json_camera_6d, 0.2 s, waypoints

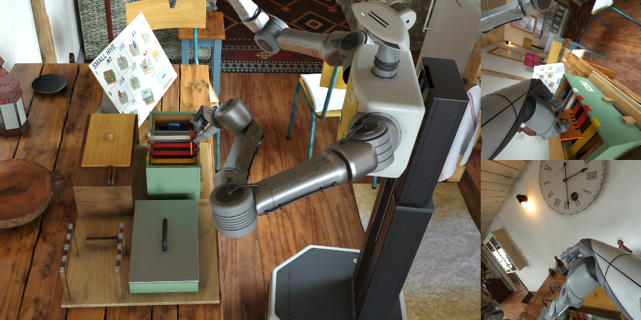R -136 -471 1727, 5 90 -44, -96 -7 -27, 104, tips 9 -10 133, 25 112 135, 7 113 135, -11 113 131. L -137 -72 1782, -61 60 52, 8 70 -71, 2, tips 17 -38 134, 17 -65 135, 7 -49 68, -11 -46 60. Base. Camera 1379, 6 -74 -67
{"right": {"position": [-0.136, -0.471, 1.727], "rotation": [0.273, -0.438, -0.856, -0.961, -0.074, -0.268], "gripper": 0.104, "thumb": [0.009, -0.010, 0.133], "index": [0.025, 0.112, 0.135], "middle": [0.007, 0.113, 0.135], "ring": [-0.011, 0.113, 0.131]}, "left": {"position": [-0.137, -0.072, 1.782], "rotation": [0.787, 0.396, 0.473, 0.078, 0.697, -0.713], "gripper": 0.002, "thumb": [0.017, -0.038, 0.134], "index": [0.017, -0.065, 0.135], "middle": [0.007, -0.049, 0.068], "ring": [-0.011, -0.046, 0.060]}, "base": [0.000, 0.000, 0.000]}

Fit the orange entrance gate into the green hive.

{"right": {"position": [-0.135, -0.471, 1.728], "rotation": [0.273, -0.437, -0.857, -0.960, -0.074, -0.268], "gripper": 0.104, "thumb": [0.009, -0.010, 0.133], "index": [0.025, 0.112, 0.135], "middle": [0.007, 0.113, 0.135], "ring": [-0.011, 0.113, 0.131]}, "left": {"position": [-0.100, -0.068, 1.808], "rotation": [0.793, 0.393, 0.466, 0.078, 0.693, -0.717], "gripper": 0.001, "thumb": [0.018, -0.051, 0.130], "index": [0.019, -0.052, 0.131], "middle": [0.007, -0.049, 0.068], "ring": [-0.011, -0.046, 0.060]}, "base": [0.000, 0.000, 0.000]}
